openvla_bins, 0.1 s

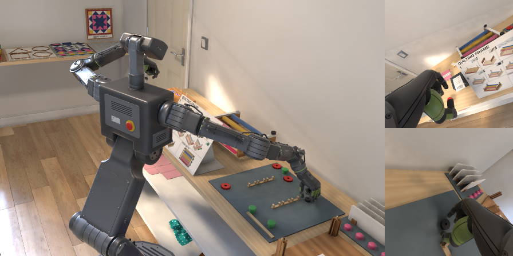R 531 317 1757, -6 90 43, 86 27 -44, 24, tips 15 20 124, 15 74 126, 6 43 74, -10 40 66, -22 39 60. L -229 -258 2061, -5 90 44, -79 23 -57, 16, tips 17 -26 107, 17 -69 108, 6 -44 74, -10 -40 66, -22 -39 60. Base. Camera 1857, 6 -90 -44

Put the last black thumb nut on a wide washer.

128 129 129 128 128 128 62 128 128 128 128 128 128 128 128 128 128 128 128 128 128 128 128 128 128 128 128 128 42 128 128 128 128 128 128 128 128 128 128 128 128 128 128 128 128 128 128
